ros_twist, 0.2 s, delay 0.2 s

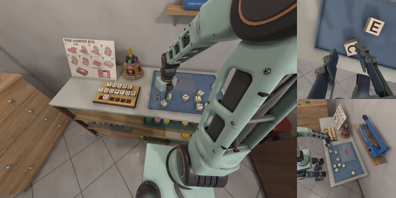R 389 101 905, 1 1 -100, 53 -85 0, 43. Base. Camera -7 144 1431, 59 7 -81, 12 -99 0

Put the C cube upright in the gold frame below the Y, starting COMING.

twist: {linear: {x: 0.002, y: -0.001, z: -0.003}, angular: {x: -0.01, y: 0.02, z: 0.04}}
gripper: {position: 0.043}
cmd_vel: {linear: {x: 0.000, y: 0.000}, angular: {z: 0.00}}
